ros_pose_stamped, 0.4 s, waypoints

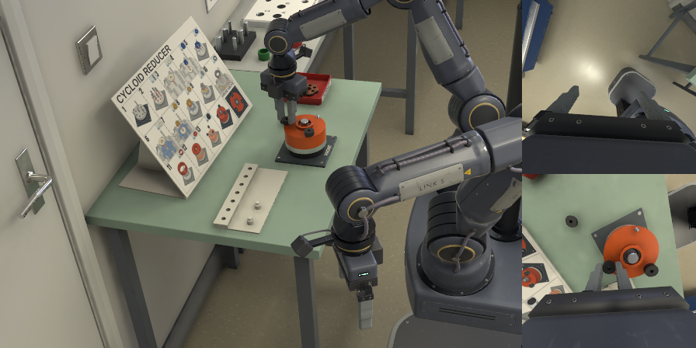R 517 -192 97, 0 1 -100, -93 36 0, 23. L 202 461 200, 0 0 -100, 47 -88 0, 110. Base. Camera -10 1367 1186, 29 -74 -61, -95 -30 -9
right_pose: {position: {x: 0.5173, y: -0.1918, z: 0.0973}, orientation: {x: -0.568, y: 0.823, z: 0.002, w: 0.002}}
right_gripper: {position: 0.0233}
left_pose: {position: {x: 0.2025, y: 0.4610, z: 0.1999}, orientation: {x: 0.970, y: 0.244, z: 0.000, w: 0.002}}
left_gripper: {position: 0.1100}
base: {forward: 0.0000, left: 0.0000, turn_left: 0.000}

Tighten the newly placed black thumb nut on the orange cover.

right_pose: {position: {x: 0.5173, y: -0.1923, z: 0.0976}, orientation: {x: -0.570, y: 0.822, z: 0.002, w: 0.002}}
right_gripper: {position: 0.0333}
left_pose: {position: {x: 0.2024, y: 0.4611, z: 0.1999}, orientation: {x: 0.970, y: 0.244, z: 0.000, w: 0.002}}
base: {forward: 0.0001, left: 0.0000, turn_left: 0.000}
